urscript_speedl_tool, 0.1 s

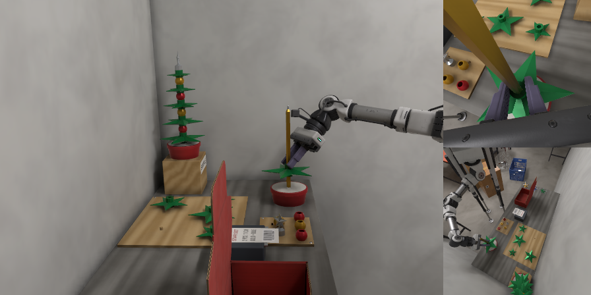R 192 391 1354, -65 70 -28, -40 0 92, 25. Base. Camera 512, -1 24 97, 100 4 0

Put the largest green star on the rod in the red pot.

speedl(in_tool([-0.069, 0.001, 0.068, 0.00, 0.00, 0.00]), a=5)
rq_move(217)
set_base([0.000, 0.000, 0.00])
